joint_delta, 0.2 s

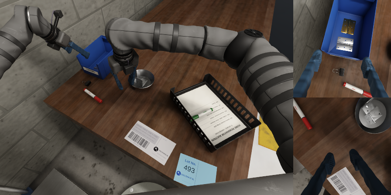R joints 83 14 -86 92 109 -105 86, 536 32 931, 13 6 -99, 42 -91 0, 34. L joints 66 36 -54 71 -139 85 -28, 751 259 950, 45 -24 -86, -48 -87 -1, 90. Camera 93 -8 1418, 59 -7 -80, -11 -99 0

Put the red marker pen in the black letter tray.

R456426516413405551393500 L490591498591525550492500
